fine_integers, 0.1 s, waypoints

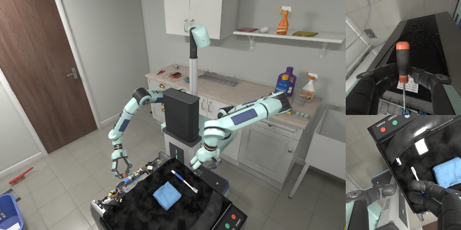R -387 -348 1091, 0 16 -99, -87 49 8, 31, tips 0 -28 159, 15 26 160, -15 25 160. L -585 177 828, -35 -59 -73, 94 -21 -28, 20, tips 0 22 176, 15 -21 177, -15 -20 178. Camera -961 -733 1869, 59 60 -54, 69 -73 -6
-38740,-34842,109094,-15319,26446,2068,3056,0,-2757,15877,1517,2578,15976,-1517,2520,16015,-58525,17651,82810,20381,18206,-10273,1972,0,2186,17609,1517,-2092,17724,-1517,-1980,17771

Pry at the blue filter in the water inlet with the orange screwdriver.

-38748,-34807,109113,-15211,26523,2058,3013,0,-2732,15865,1517,2591,15967,-1517,2432,15926,-58470,17679,82881,20452,18275,-10178,567,0,290,16816,1517,-415,17056,-1517,-776,17369
